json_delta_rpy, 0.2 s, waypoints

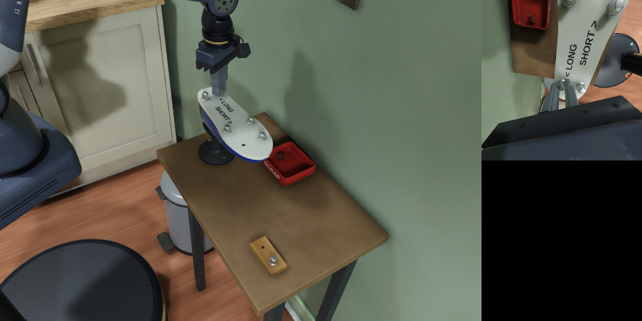R 479 -239 193, 0 -1 -100, -100 -7 0, 14. Camera -147 -753 752, 58 41 -71, 60 -80 3

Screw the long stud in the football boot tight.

{"arm": {"position": {"x": 1.2, "y": 0.0, "z": -0.5}, "rotation": {"roll": 0.7, "pitch": -0.6, "yaw": -47.8}, "grip": 0.00}}
